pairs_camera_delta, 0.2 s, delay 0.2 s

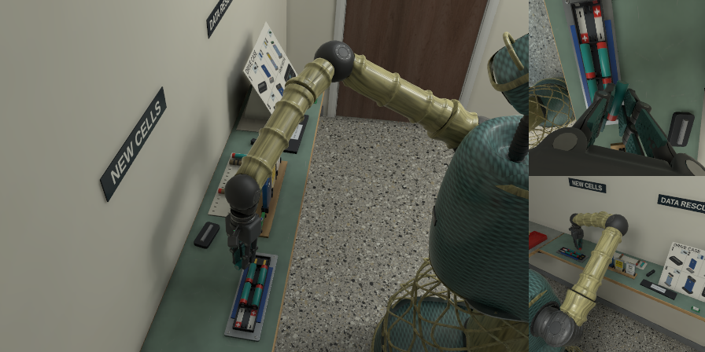R -55 221 1322, -1 79 61, -82 -36 45, 17. Base. Camera 1981, -2 -75 -67

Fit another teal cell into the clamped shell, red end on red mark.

position x=+13 y=+65 z=-73 rotation rx=-1.2 ry=-12.6 rz=-10.1 grip=-9 | base forward=+0 left=+0 turn_left=+0.0
